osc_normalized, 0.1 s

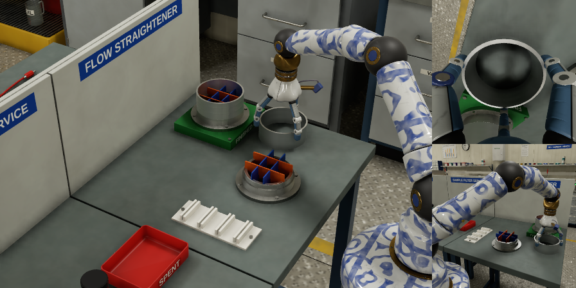R 568 -292 46, 0 1 -100, 0 100 1, 129, tips 0 -74 147, 63 37 147, -62 36 148. Base. Camera -150 1244 1185, 42 -69 -58, -85 -52 0

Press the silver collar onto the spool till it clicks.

[0.000, -0.001, 0.021, 0.000, 0.000, 0.000, -0.60, 0.000, 0.024, -0.012, -0.023, -0.014, -0.024, 0.025, -0.014, -0.024, 0.000, 0.000, 0.000]
